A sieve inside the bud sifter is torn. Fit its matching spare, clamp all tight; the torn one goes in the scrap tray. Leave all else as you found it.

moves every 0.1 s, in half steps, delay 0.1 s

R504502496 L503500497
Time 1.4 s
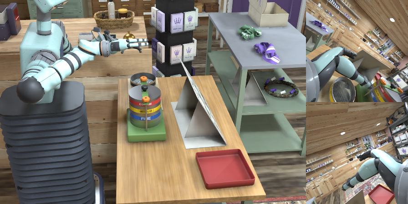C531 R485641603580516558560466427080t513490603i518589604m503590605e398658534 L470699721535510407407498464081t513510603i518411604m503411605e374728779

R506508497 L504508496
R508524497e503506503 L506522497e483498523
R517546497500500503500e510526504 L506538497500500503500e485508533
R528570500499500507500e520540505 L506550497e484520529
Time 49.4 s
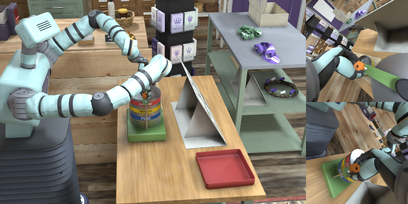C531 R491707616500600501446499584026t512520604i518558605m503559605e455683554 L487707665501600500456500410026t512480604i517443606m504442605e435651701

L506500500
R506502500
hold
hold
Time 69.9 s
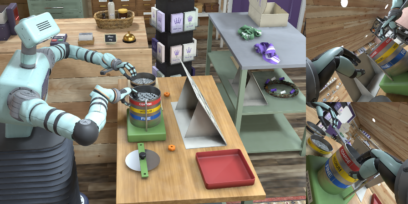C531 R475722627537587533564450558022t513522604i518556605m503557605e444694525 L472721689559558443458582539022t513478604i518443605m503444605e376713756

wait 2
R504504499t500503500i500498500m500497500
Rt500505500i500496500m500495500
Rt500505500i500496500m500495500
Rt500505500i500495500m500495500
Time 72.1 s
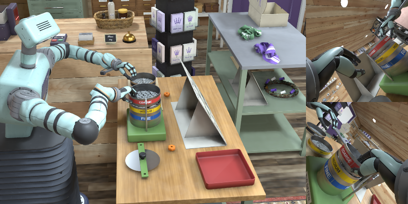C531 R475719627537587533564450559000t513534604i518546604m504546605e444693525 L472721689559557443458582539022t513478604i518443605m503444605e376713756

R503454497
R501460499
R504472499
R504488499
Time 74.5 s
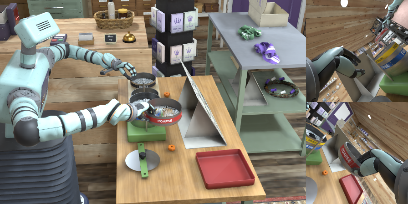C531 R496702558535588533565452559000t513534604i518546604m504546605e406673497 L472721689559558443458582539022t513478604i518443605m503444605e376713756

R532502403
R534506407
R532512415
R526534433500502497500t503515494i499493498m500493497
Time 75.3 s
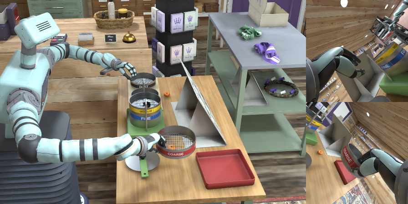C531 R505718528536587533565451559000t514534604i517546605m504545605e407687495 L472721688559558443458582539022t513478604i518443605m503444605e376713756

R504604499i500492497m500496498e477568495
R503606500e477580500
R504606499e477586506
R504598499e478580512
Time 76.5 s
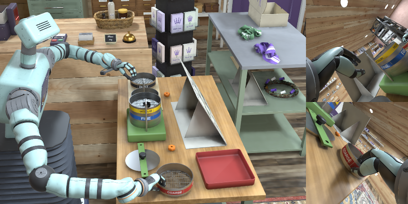C531 R504761528536587533565451559000t514534604i518546605m504545605e407725502 L472721688559558443458582539022t513478604i518443605m503444605e376713756

hold
Rt500512495i500495498m500496498
R504504499500500500500t500504499i500498499m500499499
R504502499t500499500i500501500m500501500
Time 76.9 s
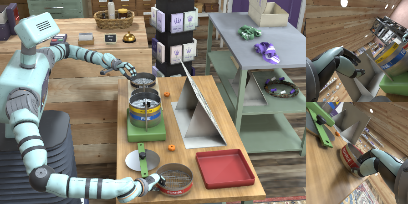C531 R504761528536587532565452559000t514534604i518546605m503545605e407725502 L472721688559558443458582539022t513478604i518443605m503444605e376713756

Ri500501500m500501500
Rt501499500i500502500m500502500
Rt501498500i500502500m500502500
Rt500495500i500506500m500506500
Rt499492500i500507500m500508500
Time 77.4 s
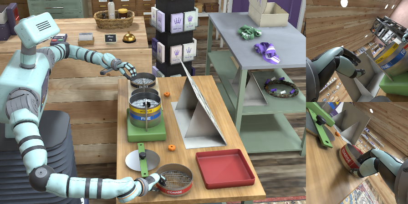C531 R504761528536587532565451559005t514530604i518549605m503548605e407725502 L472721689559558443458582539022t513478604i518443605m503444605e376713756

Ri500505500
hold
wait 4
R504502499
R504490499
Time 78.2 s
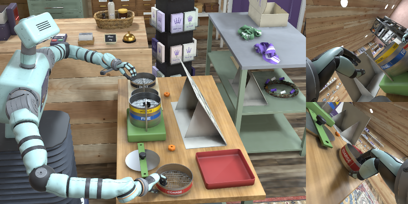C531 R504761528536587533565451559019t513523604i518555605m503556605e407725502 L472721689559558443458582539022t513478604i518443605m503444605e376713756

R506476500
R504456501
R502442507t499499500i500501500m500501500
R493442527
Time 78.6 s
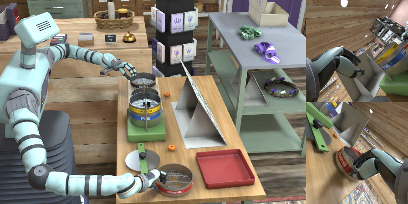C531 R505754529536587532565451559019t513523604i518555605m503556605e407721500 L472721688559558443458582539022t513478604i518443605m503444605e376713756

R484450548
R474462570e463442470
R470472585e470436474
R468476591e478430479
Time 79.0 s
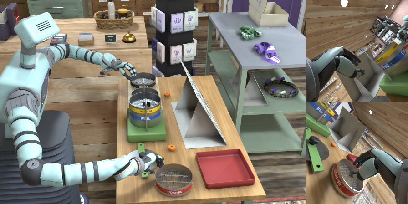C531 R500742539536588532565452559021t512522604i518556605m503557605e404711495 L472721688559558443458582539022t513478604i518443605m503444605e376713756

R470476591e487422485
R474480578e493420490
R478484563e500422497
R483488553e501428501
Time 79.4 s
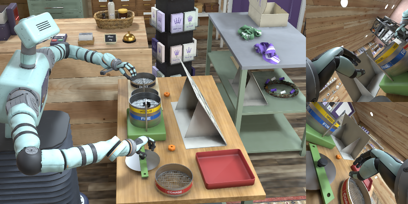C531 R493737557536588532565452559021t512522604i518556605m503557605e405697494 L472721689559558443458582539022t513478604i518443605m503444605e376713756

R484484554503500500500e497456500
R479480565e491502497
R474480573
R473476577
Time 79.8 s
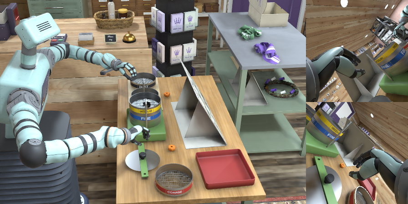C531 R487733571536587533565451559021t512522604i518556605m503557605e408694495 L472721689559558443458582539022t513478604i518443605m503444605e376713756

R469476584
R469472587
R469472590
R468474591
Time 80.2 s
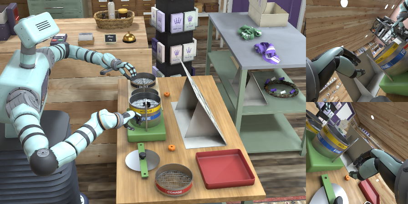C531 R479727590536587533565451558021t512522604i518556605m503557605e414706499 L472721689559558443458582539022t513478604i518443605m503444605e376713756

R466476593503500500500
R469476590
R477480587
R500490581500498500500
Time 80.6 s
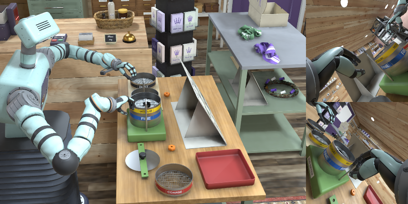C531 R471721610537587533565450557021t512522604i518556605m503557605e429715512 L472721689559558443458582539022t513478604i518443605m503444605e376713756

R520498569
R529506548
R529510528
R519508512
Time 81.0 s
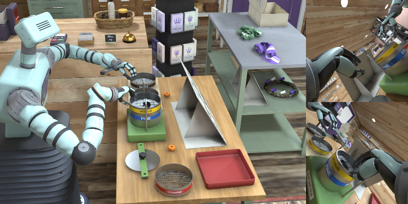C531 R473719626537587533565450558021t512522604i518556605m503557605e439719527 L472721689559558443458582539022t513478604i518443605m503444605e376713756

hold
hold
hold
hold
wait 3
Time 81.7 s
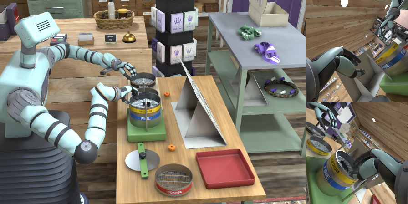C531 R475720627537587534564450558021t512522604i518556605m503557605e440719529 L472721689559557443458582539022t513478604i518443605m503444605e376713756

R503514497 L504512507503498503500
R503526497 L506522520509496508500
R501536499500500500500 L505536535513492515500
R501542499 L506550548517490522500
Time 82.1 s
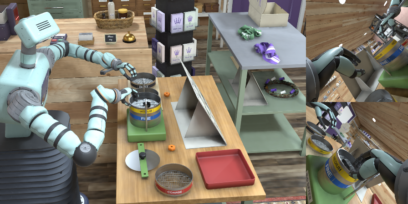C531 R475723627537587534564450558021t512522604i518556605m503557605e439721529 L472724692558562447454578542022t513478604i518443605m503444605e376710757

R501542499 L508556555519488527500
R504538499 L510558559522486526500
R504528499 L511560555520486525500
R501518499t500503500i500499500m500497500 L509558545517488522500
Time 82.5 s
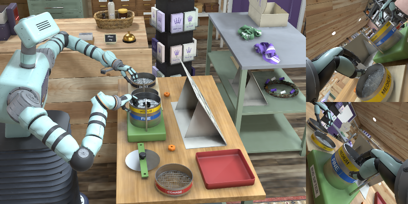C531 R475731627537587534564450558021t512522604i518556605m503557605e436726528 L472737706549579463436561547022t513478604i518443605m503444605e375698759

R503512500t500505500i500496500m500495500 L508546532513492515500
Rm500495500 L507532518509496508500
Rt500504500i500496500m500495500 L509518508
R503502497t500504500i500496500m500495500
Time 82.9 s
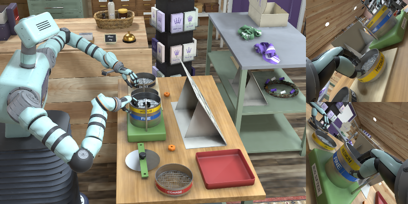C531 R475732627537587534564450558013t513527604i518553605m503552605e435727528 L471746713542586472429551548022t513478604i518443605m503444605e378693758

R503498497t500504500i500496500m500494500
R504494499t500504500i500496500m500494499
R504484499t500504500i500501500m500500499
R501472499t500504500
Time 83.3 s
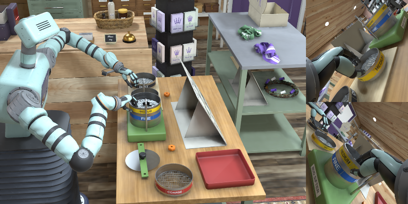C531 R475731627537587534564450558004t513531604i518548605m503546606e436727528 L471746713542586472428551548022t513478604i518443605m503444605e378692758

R501462499t500502499i500498500m500497499
R504454499t501507497i499493498m500494498
R504462499500500500500t501507497e517466500
R504476499t501506498i499495498m500497499e511474497
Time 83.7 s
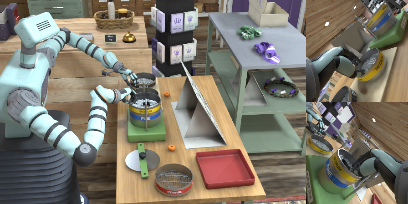C531 R475721627537587534564450558000t513536603i517546604m503544604e439722529 L471746713542586472428551548022t513478604i518443605m503444605e378692758

R504490499t500497501i500501501m500500501e506486497
Rt500499502i501499502m500499502
Ri501498501m500499501
Rt500502501i500495500
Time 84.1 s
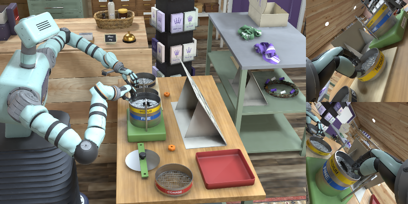C531 R475719627537587533564450558000t513535604i518546606m503543605e441718529 L471746713542586472428551548022t513478604i518443605m503444605e378692758

Rt500506498i499494498m500497499
Rt501512495i499490496m501495498
Rt501510496i499492497m501497498
Rt501503499i500497499m500499500 L507504498
Rt501503499
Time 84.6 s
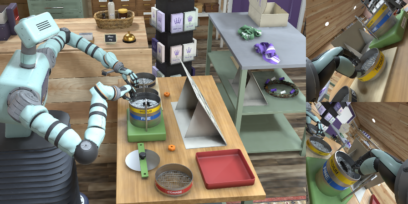C531 R475719627537587534564450558000t512537604i518543606m504541605e441718529 L471746713542586472428551548022t513478604i518443605m503444605e378692758

hold
Rt500503499m500499499
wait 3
Rt500502499i500499500m500501500
Rt500495500i500505501m500507501
Rt500488500i501513500m500513500
Rt500487500i500513499m500514500
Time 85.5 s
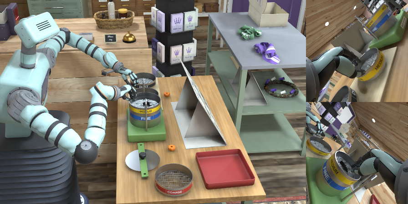C531 R475718627537587533564450558000t512533604i518545606m503545605e441718529 L471746713542586472428551548022t513478604i518443605m503444605e377692758

Ri499510499
Ri499505499
hold
hold
R504508499
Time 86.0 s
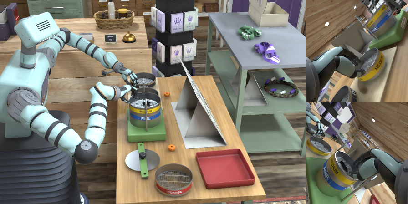C531 R475719627537587533564450558022t512522604i518557605m503557605e441718529 L471746713542586472428551548022t513478604i518443605m503444605e377692758

R504520499
R504532499
R504544499
R504548499
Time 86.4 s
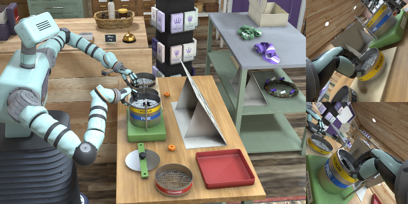C531 R475723627537587534564450558022t512522604i518557605m503557605e439721529 L471746713542586472428551548022t513478604i518443605m503444605e377692758

R503544497
R501534499
R503524500
R504516499
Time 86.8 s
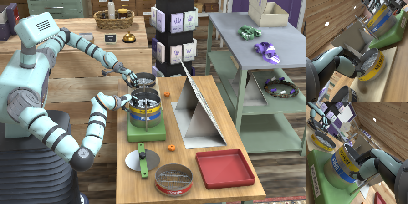C531 R475731627537587534564450558022t512522604i518557605m503557605e436726528 L471746713542586472428551548022t513478604i518443605m503444605e377692758

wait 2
Rt500502500i500498500m500497500
Rt500504500i500496500m500495500
Rt500504500i500496500m500495500
Rt500504500i500496500m500495500
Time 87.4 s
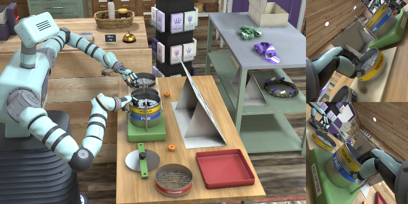C531 R475732627537587533564450558018t512524604i518555605m503554605e436727528 L471746713542586472428551548022t513478604i518443605m503444605e377692758

Rt500503500i500496500m500495500
Rt500503500i500495500m500495500
Rt500503500i500495500m500495500
Rt500503500i500495500m500495500
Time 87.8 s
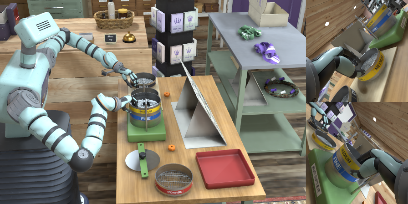C531 R475732627537587533564450558009t513528604i518550605m503548605e436727528 L471746713542586472428551548022t513478604i518443605m503444605e377692758

Rt500504500m500500499
Rt500504500i500500499m500501499
Rt500502500i500501499
Rt501504498i500494498m500496499
Rt501509496i499490497m501493498
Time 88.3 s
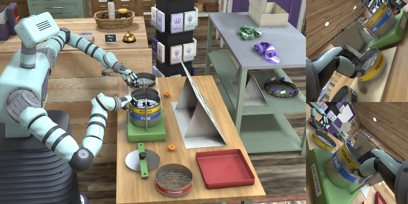C531 R475732627537587533564450558003t513532604i518548605m503548605e436727528 L471746713542586472428551548022t513478604i518443605m503444605e377692758

R503500500t501513494i499488496m501491497
R501494499
R503482497t502513495i500492497m500494497
R503470497
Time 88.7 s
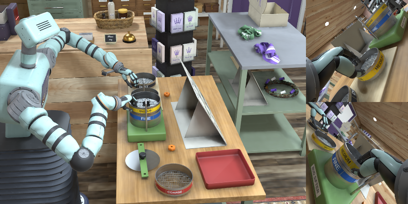C531 R475731627537587533564450558000t513533603i517544604m504544605e436727528 L471746713542586472428551548022t513478604i518443605m503444605e377692758

R501460499 L508502497
R503454500t502514495
R504460499
R504474499
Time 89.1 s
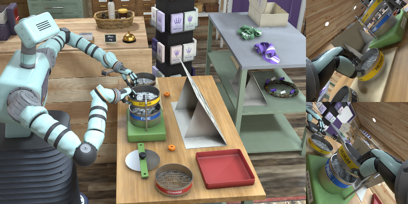C531 R475721627537587533564450558000t513532603i518544604m503544605e439721529 L471746713542586472428551548022t513478604i518443605m503444605e377692758

R503488497501500499500
hold
hold
hold
R506488500
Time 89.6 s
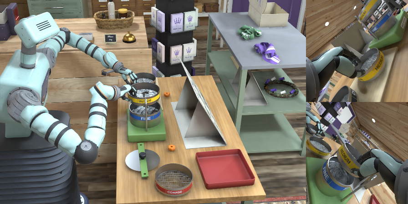C531 R475718627537587533564450558000t513532604i518544604m503544605e441719529 L471746713542586472428551548022t513478604i518443605m503444605e377692758

R507470498
R508448494
R511434488500502503500
R516440469500508503500
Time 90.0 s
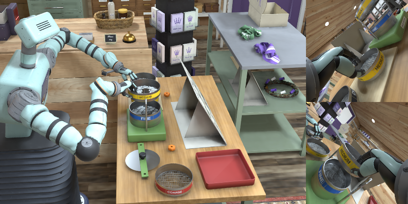C531 R475711627537587533564450558000t513532604i518544604m503545605e443714530 L471746713542586472428551548022t513478604i518443605m503444605e377692758

R523456444500516500500
R528478422501522499500
R532494403501528499500
R535502398500530500500
